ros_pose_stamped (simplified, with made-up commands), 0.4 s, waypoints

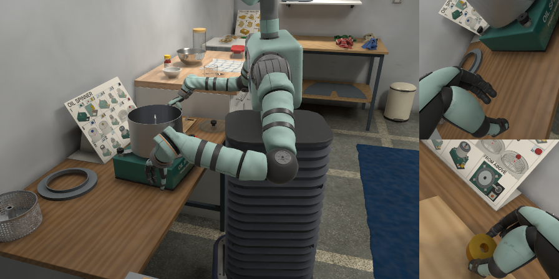R 441 -447 794, -4 30 -95, 100 1 -3, 22, tips 13 15 105, 13 61 105, 5 38 53. L 379 375 911, 0 0 -100, -71 71 0, 33, tips 12 -17 105, 20 -62 105, 5 -62 105. Base. Camera 179 1286 1501, 4 -90 -43, -100 -4 -1
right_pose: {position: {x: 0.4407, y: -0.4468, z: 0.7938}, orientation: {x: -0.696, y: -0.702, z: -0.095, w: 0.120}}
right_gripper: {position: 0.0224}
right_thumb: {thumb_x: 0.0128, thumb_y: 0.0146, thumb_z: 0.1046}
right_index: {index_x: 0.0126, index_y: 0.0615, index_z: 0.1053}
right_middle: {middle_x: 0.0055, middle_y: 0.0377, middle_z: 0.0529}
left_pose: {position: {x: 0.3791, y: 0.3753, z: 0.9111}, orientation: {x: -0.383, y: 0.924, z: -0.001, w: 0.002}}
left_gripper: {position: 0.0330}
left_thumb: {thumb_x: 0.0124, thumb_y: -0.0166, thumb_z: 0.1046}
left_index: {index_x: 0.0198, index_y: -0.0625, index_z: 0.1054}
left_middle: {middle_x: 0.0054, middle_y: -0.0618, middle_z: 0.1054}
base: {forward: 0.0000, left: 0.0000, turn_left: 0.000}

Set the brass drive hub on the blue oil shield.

right_pose: {position: {x: 0.4442, y: -0.3577, z: 0.8224}, orientation: {x: -0.695, y: -0.701, z: -0.099, w: 0.126}}
right_gripper: {position: 0.0065}
right_thumb: {thumb_x: 0.0148, thumb_y: 0.0328, thumb_z: 0.1010}
right_index: {index_x: 0.0151, index_y: 0.0442, index_z: 0.1009}
right_middle: {middle_x: 0.0054, middle_y: 0.0377, middle_z: 0.0533}
left_pose: {position: {x: 0.3795, y: 0.3760, z: 0.9106}, orientation: {x: -0.383, y: 0.924, z: -0.001, w: 0.002}}
left_thumb: {thumb_x: 0.0123, thumb_y: -0.0161, thumb_z: 0.1046}
left_middle: {middle_x: 0.0054, middle_y: -0.0628, middle_z: 0.1050}
base: {forward: 0.0000, left: -0.0001, turn_left: 0.000}
